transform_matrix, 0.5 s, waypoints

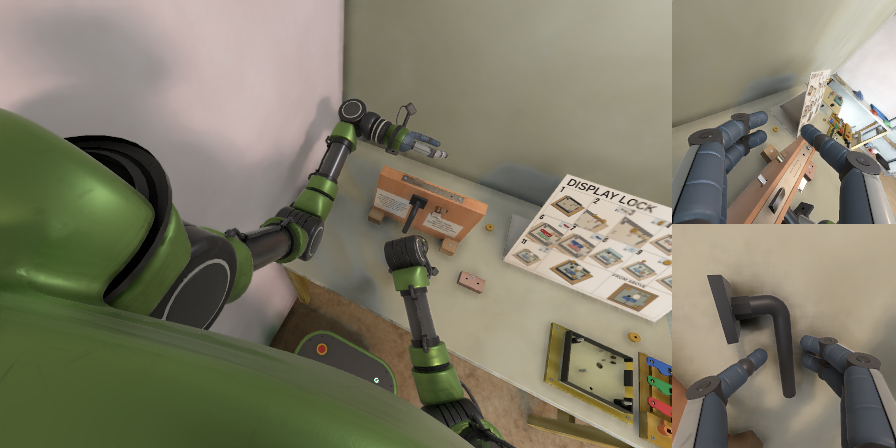R 445 -19 21, 0 -1 -100, -96 29 0, 36, tips 0 -27 145, 12 26 146, -12 26 146. L 674 31 280, 39 -86 -33, -73 -51 46, 36, tips 0 27 146, 12 -26 147, -12 -26 146. Base. Camera 92 31 825, 43 22 -88, 46 -89 0
right matrix: -0.293 -0.956 0.001 0.445 -0.956 0.293 -0.006 -0.019 0.005 -0.002 -1.000 0.021; gripper: 0.036; thumb: 0.000 -0.027 0.145; index: 0.012 0.026 0.146; middle: -0.012 0.026 0.146
left matrix: 0.564 -0.728 0.390 0.674 -0.059 -0.507 -0.860 0.031 0.823 0.462 -0.329 0.280; gripper: 0.036; thumb: 0.000 0.027 0.146; index: 0.012 -0.026 0.147; middle: -0.012 -0.026 0.146
base: 0.000 0.000 0.000

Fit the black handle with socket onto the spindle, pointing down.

right matrix: -0.293 -0.956 0.000 0.445 -0.956 0.293 -0.004 -0.019 0.004 -0.001 -1.000 0.017; gripper: 0.028; thumb: 0.000 -0.024 0.145; index: 0.012 0.023 0.146; middle: -0.012 0.022 0.146
left matrix: 0.564 -0.728 0.390 0.674 -0.059 -0.507 -0.860 0.031 0.823 0.463 -0.329 0.280; index: 0.012 -0.025 0.146
